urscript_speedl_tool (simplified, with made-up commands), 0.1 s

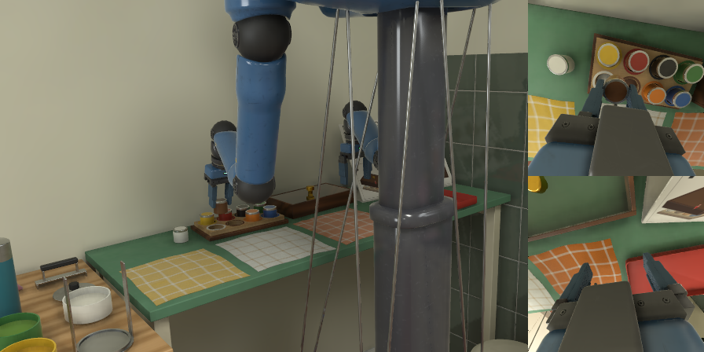R 286 427 1762, 0 100 1, 84 0 55, 94. L -158 434 1584, -14 97 22, 86 1 51, 43. Base. Camera 537, -1 22 97, 100 6 0

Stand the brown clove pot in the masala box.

right: speedl(in_tool([0.000, 0.000, 0.000, 0.00, 0.00, 0.00]), a=5)
right: rq_move(0)
left: speedl(in_tool([-0.046, 0.093, 0.074, 0.00, 0.00, 0.00]), a=5)
left: rq_move(151)
set_base([0.000, 0.000, 0.00])
